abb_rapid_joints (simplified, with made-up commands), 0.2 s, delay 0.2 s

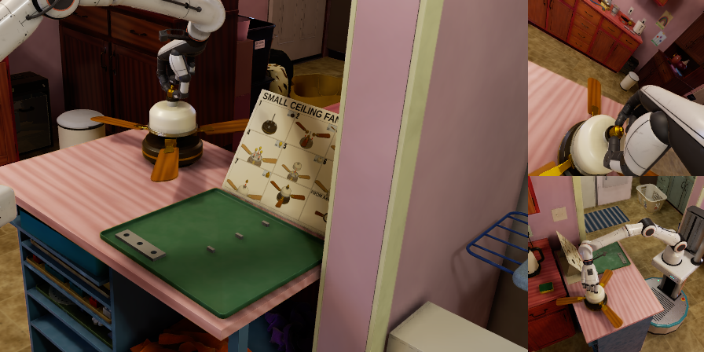R joints 25 48 59 13 87 -119, 742 -165 186, -1 0 -100, 53 85 0, 9, tips 24 44 154, 25 87 155, 9 61 101, -14 57 90, -30 57 81. Torso joints 564. Base. Camera -763 -1047 765, 84 33 -42, 39 -92 6
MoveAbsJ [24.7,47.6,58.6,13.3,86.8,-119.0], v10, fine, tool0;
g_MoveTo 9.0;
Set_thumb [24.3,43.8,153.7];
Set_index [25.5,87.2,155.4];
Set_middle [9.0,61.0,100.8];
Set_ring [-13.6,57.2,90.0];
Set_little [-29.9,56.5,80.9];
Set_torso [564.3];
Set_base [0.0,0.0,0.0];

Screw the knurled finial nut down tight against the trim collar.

MoveAbsJ [22.6,32.7,82.7,24.7,50.2,-81.5], v500, fine, tool0;
g_MoveTo 0.0;
Set_thumb [25.1,49.5,152.9];
Set_index [26.2,82.3,154.6];
Set_middle [9.1,61.3,93.6];
Set_ring [-14.2,58.3,83.5];
Set_little [-30.1,58.0,75.7];
